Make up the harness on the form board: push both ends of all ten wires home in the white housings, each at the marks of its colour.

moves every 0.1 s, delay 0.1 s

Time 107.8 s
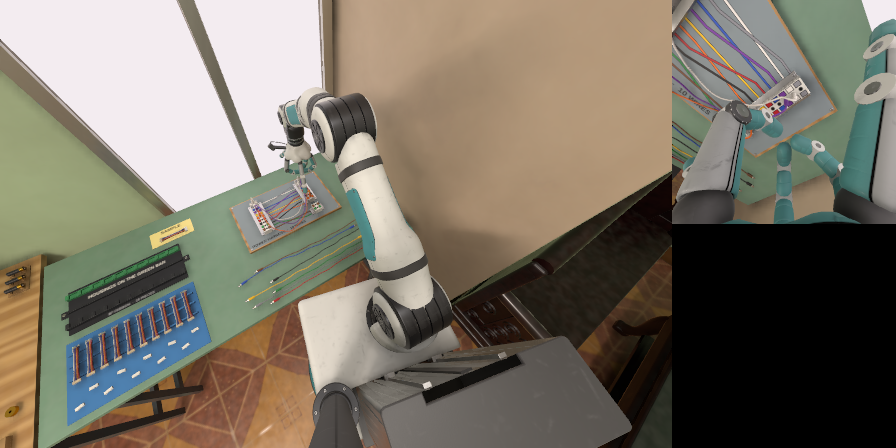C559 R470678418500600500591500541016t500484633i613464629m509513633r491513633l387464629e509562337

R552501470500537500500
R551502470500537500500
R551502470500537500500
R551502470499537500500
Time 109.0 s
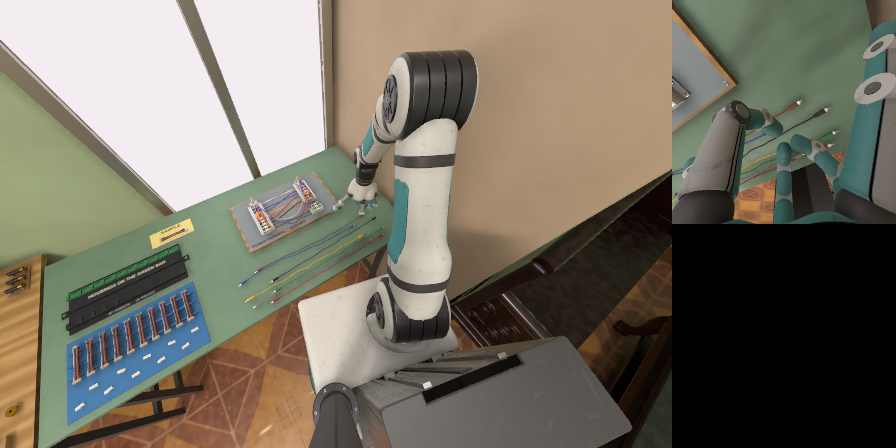C559 R526694385500600499555500416016t500484633i613464629m509513633r491513633l387464629e532548328

R503504497501501500500
hold
hold
hold
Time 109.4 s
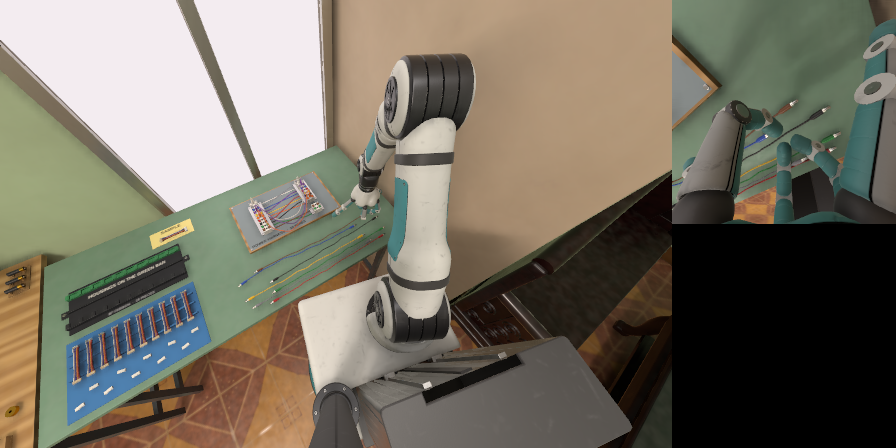C559 R527696384500600500553500415016t500484633i613464629m509513633r491513633l387464629e532548329

hold
R500500500
R499500500
hold
hold
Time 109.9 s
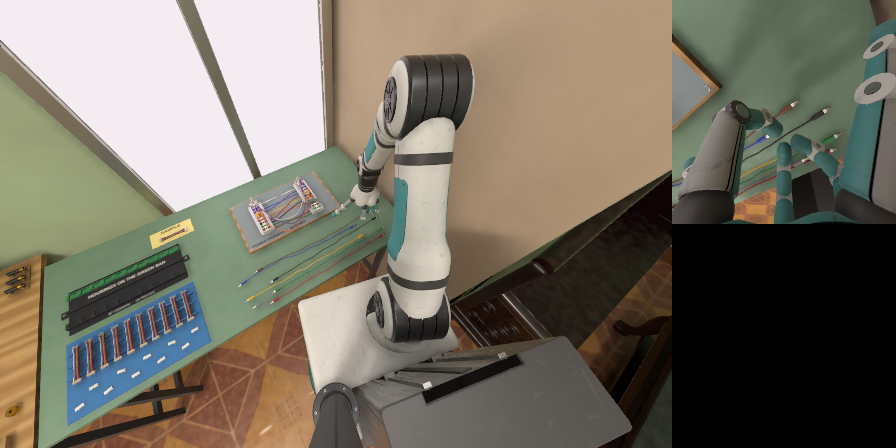C559 R527696385500600500553500415016t500484633i613464629m509513633r491513633l387464629e532548329

hold
R500517502500499500500
R499534503500498500500
R499535502
R500524501
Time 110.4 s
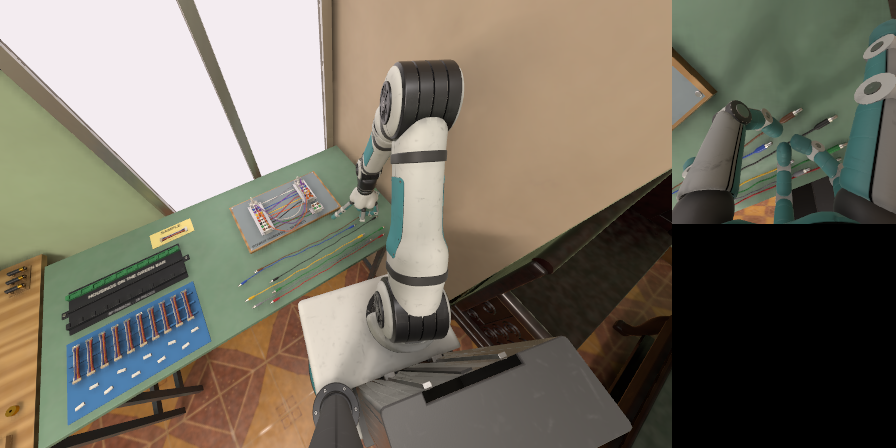C559 R526707386500600500555500416016t500484633i613464629m509513633r491513633l387463629e531556336

R501511499
hold
Rt500503500m498497500r502497500
Rt500504500m497496500
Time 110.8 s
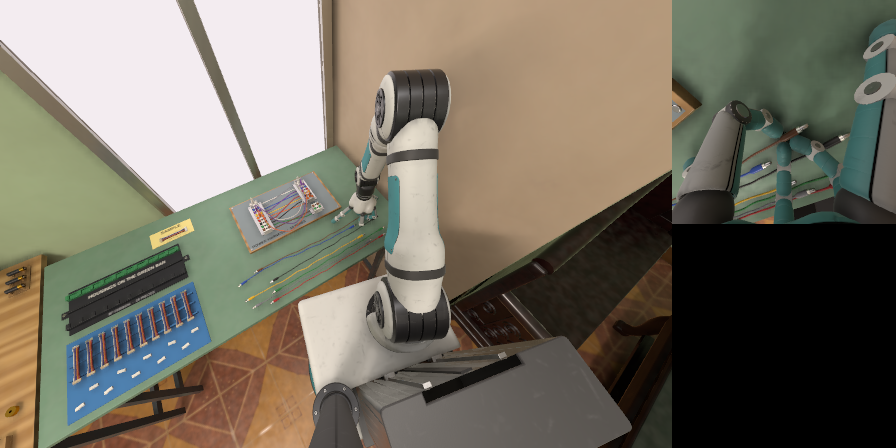C559 R526710386500600500555500416014t500485632i613464629m509512632r491512632l387464629e531557339

Rt500504501r502496501
R500501499t500504501m498497501r502497501
Rt500499501m500501501r503497501
Rt500498500r503496500
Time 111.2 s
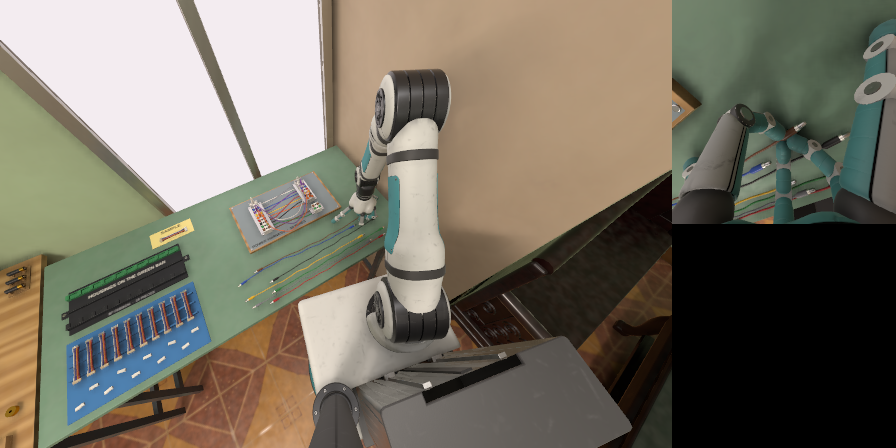C559 R526710386500600500555500416006t500489633i613464629m507509633r493509633l387464629e531557339

Rm500501500r504496500
R501502499t500503499i499500501m498499499r501499499
Rt500506497i496501504m497497497r502498497l502501502
Rt500508496i494502505m495495496r503497496l506502505
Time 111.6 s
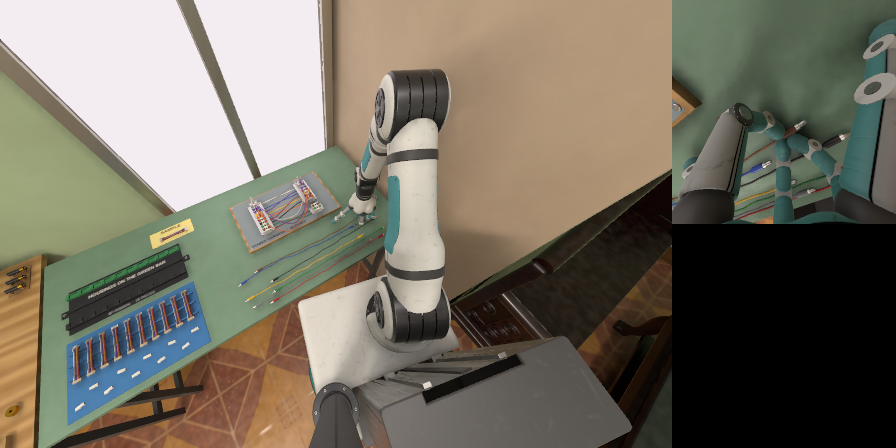C559 R526710386500600500555500416005t500489632i612464629m507509632r494507632l387464629e531557339

Ri494502505l507502506
Rt500503499i494502505m498498499r502499499l506502505
Ri494502505l506502505
Rl505501504
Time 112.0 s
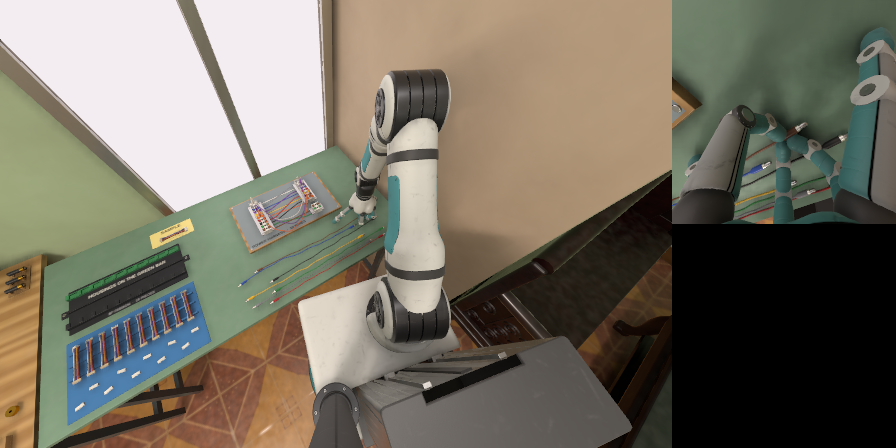C559 R526710386500600500555500416004t500490632i608465634m507509632r494507632l392465633e531557339

Ri496501503l504501503
R499493498500497501500i497501502r502498498l503501502
R497478498502492502500
R494462497504486503500i497501502m497497498l503501502
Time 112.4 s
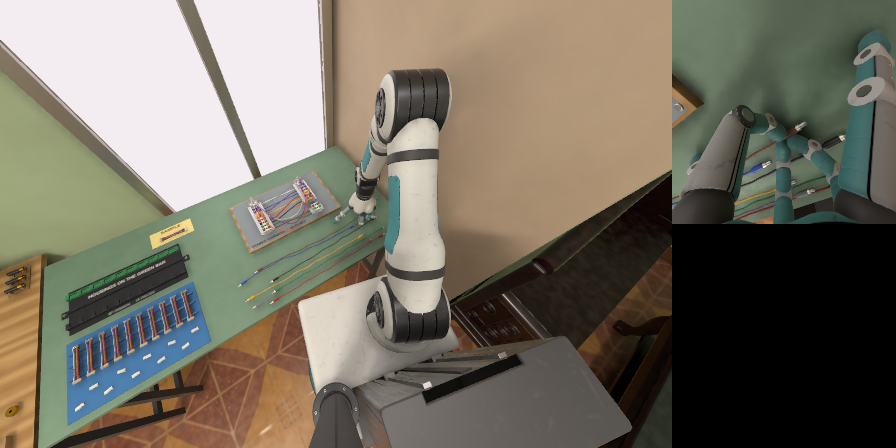C559 R526708386499600501557501418004t500490632i605466636m507509633r494507632l395466636e531554335

R489453497505480505500i497501502l504501502
R483458495505474506500l503501502
R478471494504468506500
R475485493503464507500t500504497i497501502m497496497r503497497l502501502
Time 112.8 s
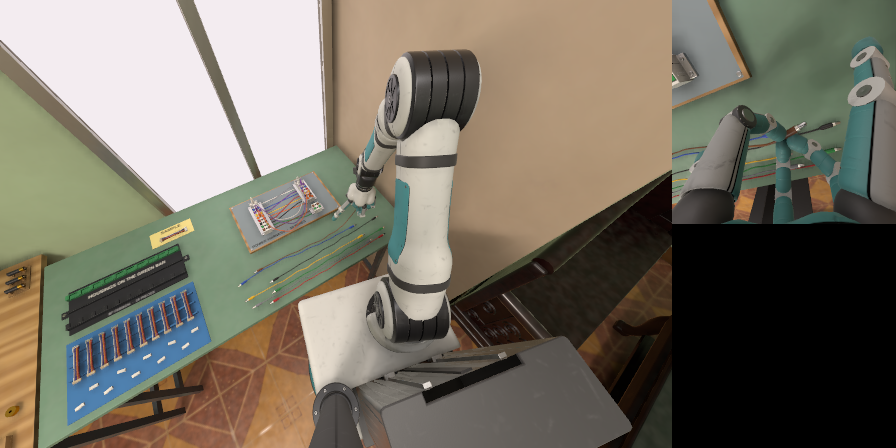C559 R519690385490599507581512442004t500490632i602467638m507509633r494507632l398467638e531544322

R473493494502463507500i496501503l504501503
R473496493501463507500t500505496i495501503m496495496r504496497l505501503
R473497493500463507500i495501503l505501503
R473497493499463507500t500506495i495501503r504496496l504501503
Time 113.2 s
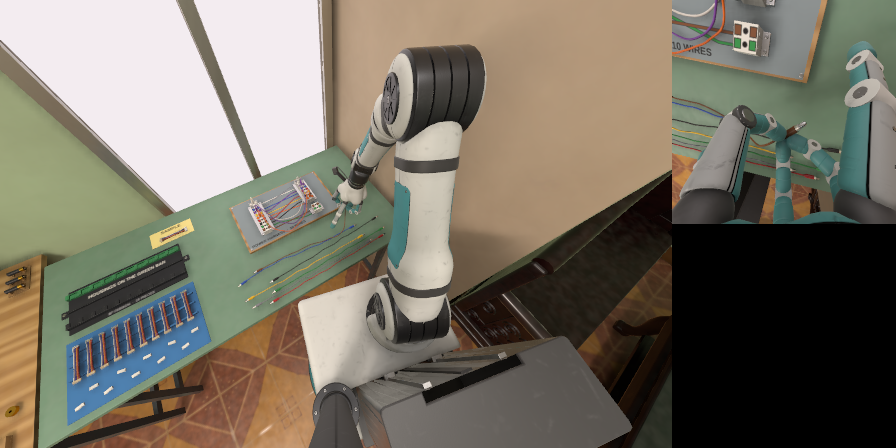C559 R506687381477597499597523500004t500490632i597468641m507509633r494507632l403468641e529544322

R472497493498463507500i495502503m495494495r504495495l505502503
R473502494497465506500i495502502l503501502
R473508497496468505500
R478517501495476503500i497501501l502501501
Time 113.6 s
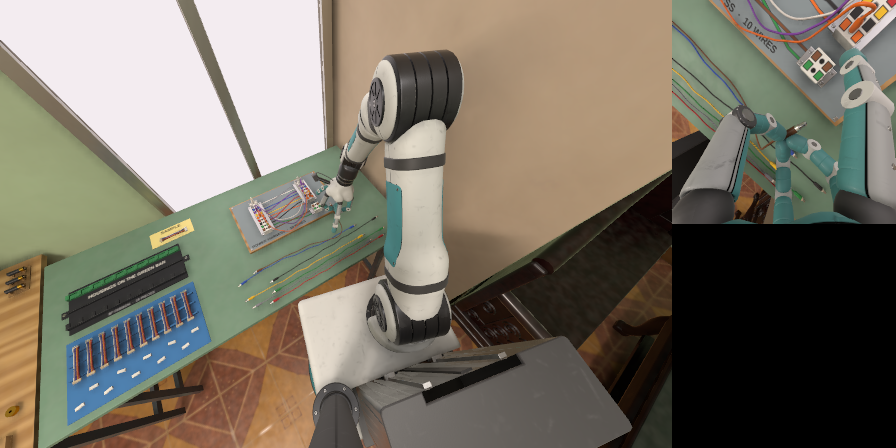C559 R495688379474595483585530543004t500490632i591470644m507508633r494507632l407470644e524549329

R487526505495488500500l501500500
R494530507496497498500t500506496m496495496r504496496
R496528507496500498500t500505497m497496497r503497497l502501500
R497520505i499500501l503501501
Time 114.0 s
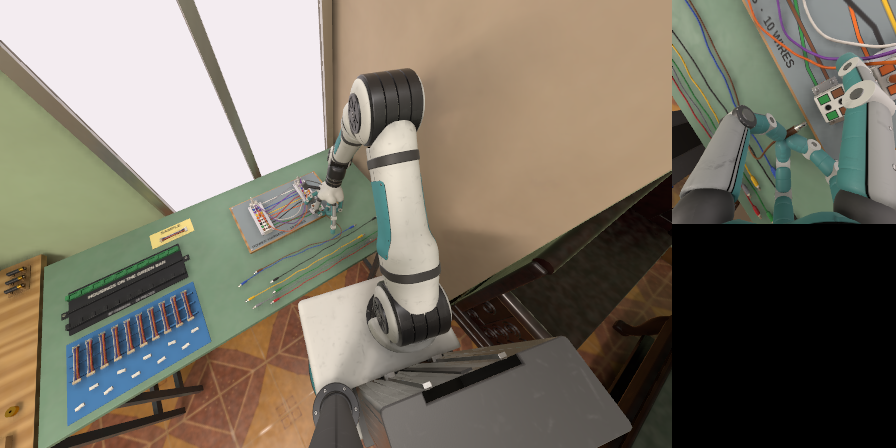C559 R489699381478594472577534554004t500490633i590471644m507509633r494507632l408470644e519561339

R499509502499500499500
Rt500505496r504497497
hold
hold
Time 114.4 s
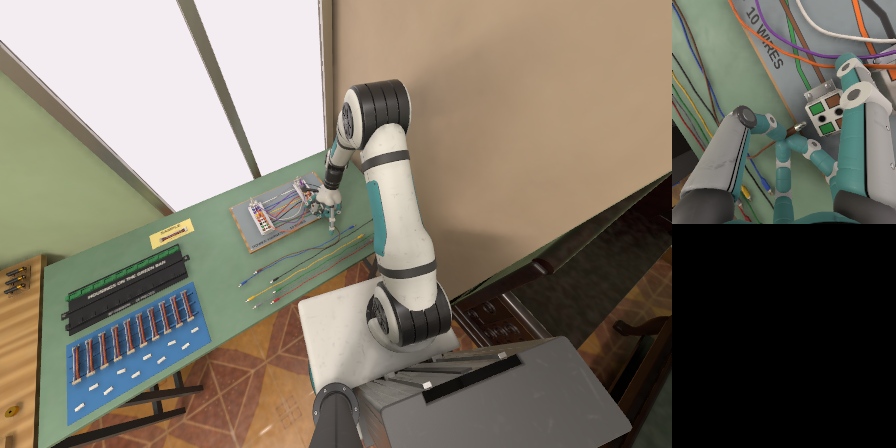C559 R488703382480593470577534554004t500491633i590471645m507509633r494507633l411471645e518563341

R501501504
R501502508
R499498505
R497493501m496495496r504496496
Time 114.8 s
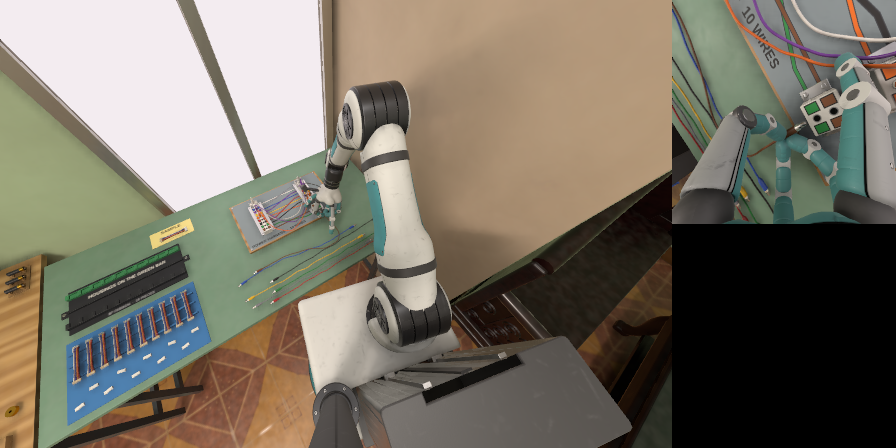C559 R488703384480593470577534554004t500491633i589469645m507509633r494507633l411471645e518564342

R496491501t500506495m495494495
R497491502t500507494r505495495
R498492504
R498492505
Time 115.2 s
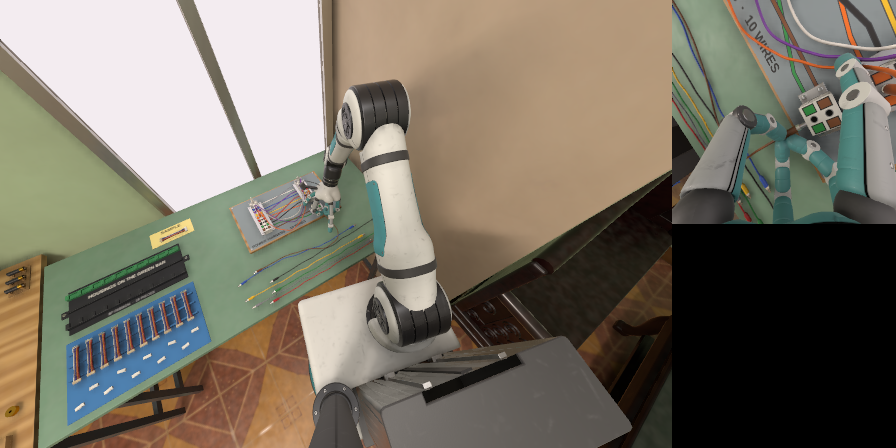C559 R487700384480593470577534554004t500491633i589471645m505510634r493506632l411471645e518563341

R498493506
R498493507
R498494507
R498495507
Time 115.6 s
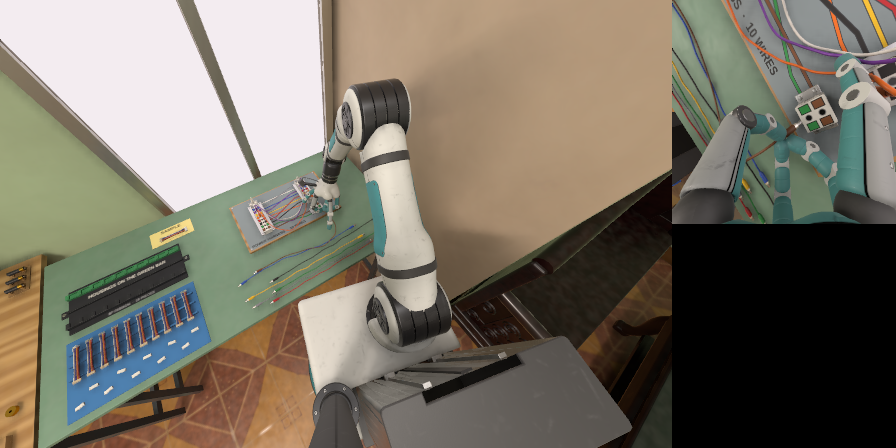C559 R486698386480593470577534554004t500490633i589471645m505510634r493506632l411471645e518563341

R499496505t500505496m498495496r505497497
R500496505m497497497
R500497505
R499498505t500503498m497498498r504498498
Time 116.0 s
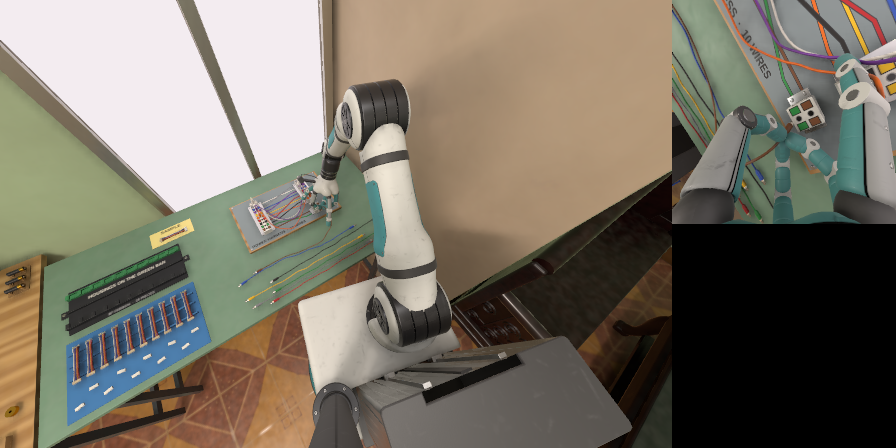C559 R486697389480593470577534554002t500492632i589471645m506507633r493506632l411471645e518563341

R499499504i503500499r503498498l498499499
R500497502i504499498l496499498
R504487495502500499500i505499497l495499498
R508475487504500497500
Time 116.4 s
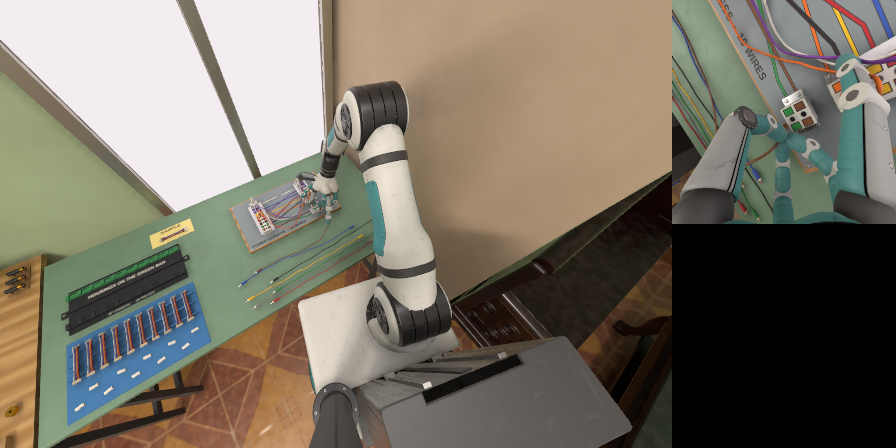C559 R485696390480593471577533554001t500492632i591470645m506507633r493506632l409470644e518562339

R510466483505500496500
R510464483506500496500i502499499l499499499
R502464495508501493500
R493468509511501490500r504498498
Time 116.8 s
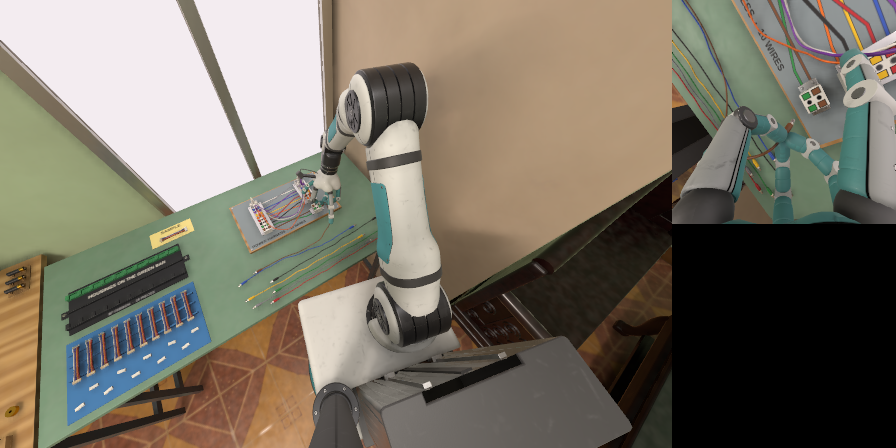C559 R489682384486597479579524556001t500492632i594469642m506507633r493506632l406469642e520549326

R484484523511500488500t500504497i499501501m497497497r504497497l501501501
R479503529509500488500t500503498m497498498r504498498
R485523521503500490500
R494534507498500494500t500504497i499500501m497497497r504497497l502500501
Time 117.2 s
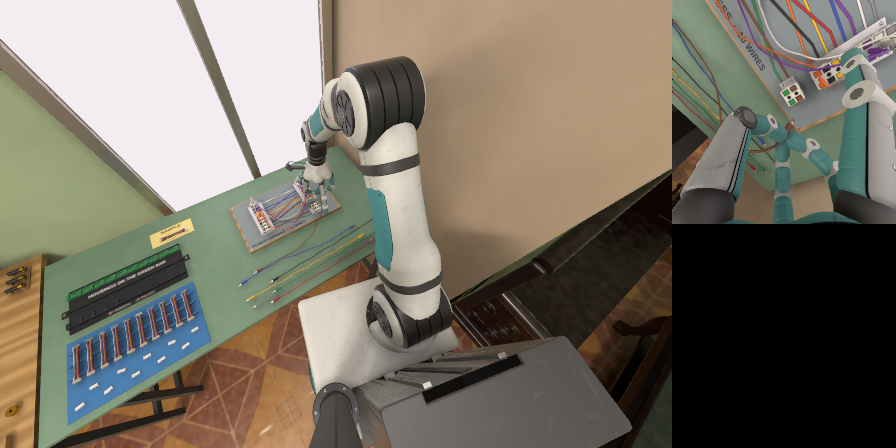C559 R482678395503600493582502558001t500492632i594470643m506506633r493506633l406470643e512552328

R496532498497500497500t500503498i498500501m497498498r504497498l502500501
R494523495498500498500i499500500r504498498
R496512495i500500499l499500499
R499504498i502499499
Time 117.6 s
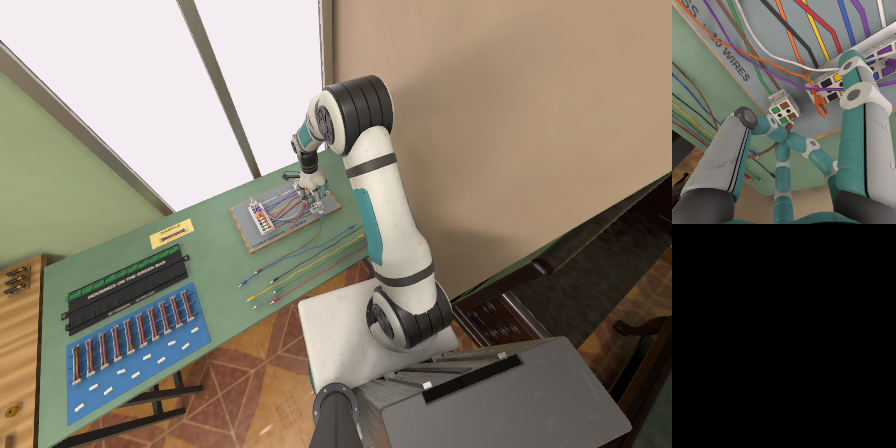C559 R480691394508599489582500557001t500492633i592470644m506506633r494506633l408470644e508559333

Rl498499499
Ri502500499l498499499
R501499499
R502501496i501500499
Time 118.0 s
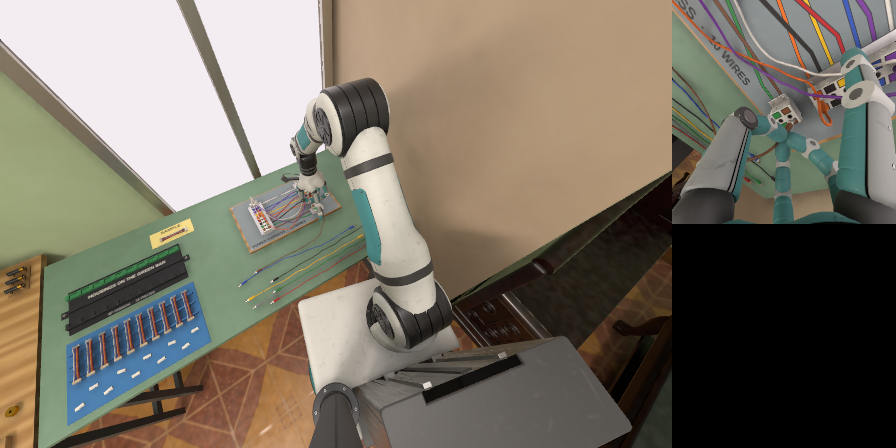C559 R479691394508599489582500557001t500492633i595470642m506506633r494506633l405469642e508559334

R502504494
R501506496
R501505499
R501502503
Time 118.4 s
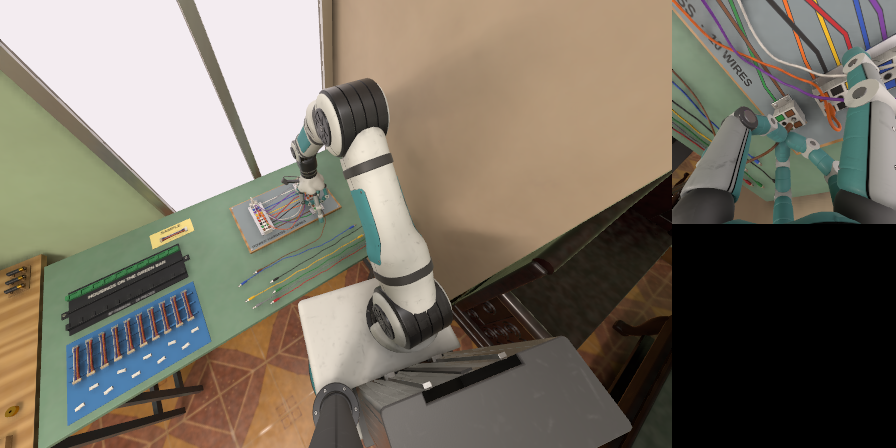C559 R480694393508599489582500557001t500492633i595469642m506506633r493506633l405469642e507560334

R501500506t500504497i499500501m497497497r504497497
R500500507i497501502m496497496l503501501
R500501506t500505496i496501502m496496496r505496496l504501502
R501501503t500506496i496501502r505495496l504501502
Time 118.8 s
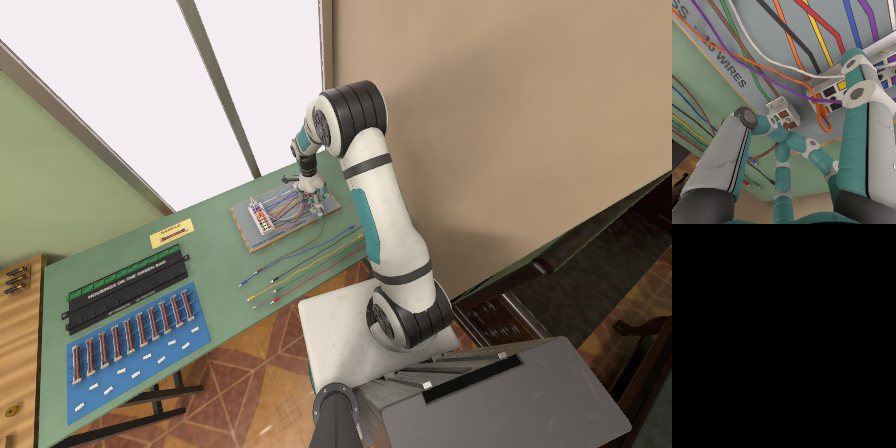C559 R479694395508599489582500557001t500492632i593470643m506506633r493507633l408470643e507561335

Rt500506495i497501502m495496495r506495495
Rm495496495r506494495l502501501
Ri498501501
Rt500508493i500500499m494494493r507493493l499500500
R501502500t500514487i503499498m491490488r510488488l497499499
